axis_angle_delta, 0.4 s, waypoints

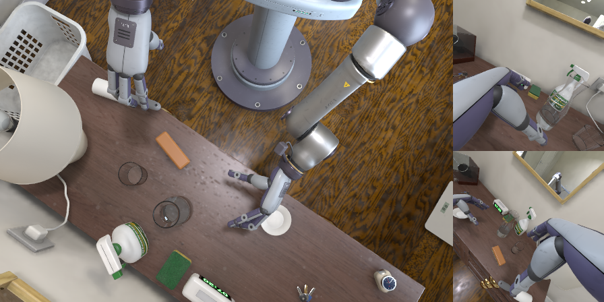R 557 -200 1095, 0 0 -100, 100 0 0, 106, tips 16 -12 136, 28 115 137, 6 116 138, -18 116 134. L 740 39 879, 30 -80 -51, -94 -33 -4, 106, tips 17 12 136, 28 -115 137, 5 -116 138, -18 -116 134. Camera 739 7 1715, -13 -3 -99, -29 96 1

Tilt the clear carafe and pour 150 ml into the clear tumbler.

right position: 0.0 0.0 0.0; rotation: 0.75 0.65 0.12 0.1
left position: 4.3 -5.0 -5.1; rotation: -0.90 -0.26 0.34 15.6; thumb: 0.0 0.0 0.0; middle: 0.0 0.0 0.0
